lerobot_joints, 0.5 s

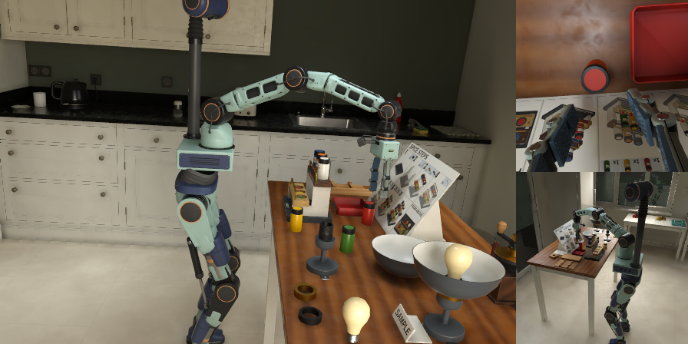R joints 24 59 -11 48 10 73 137, 622 -315 131, 0 0 -100, -19 98 0, 64. Torso joints 411. Base. Camera 124 -1819 624, 4 96 -29, 100 -3 6
{"j1.pos": 23.7, "j2.pos": 59.4, "j3.pos": -10.7, "j4.pos": 48.0, "j5.pos": 9.8, "j6.pos": 73.3, "j7.pos": 137.1, "grip.pos": 46, "t1.pos": 410.9, "forward.pos": 0.0, "left.pos": 0.0, "turn_left.pos": 0.0}

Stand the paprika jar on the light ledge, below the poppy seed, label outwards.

{"j1.pos": 23.6, "j2.pos": 60.6, "j3.pos": -11.2, "j4.pos": 47.2, "j5.pos": 10.4, "j6.pos": 72.5, "j7.pos": 140.0, "grip.pos": 46, "t1.pos": 410.9, "forward.pos": -0.1, "left.pos": 0.1, "turn_left.pos": 0.0}
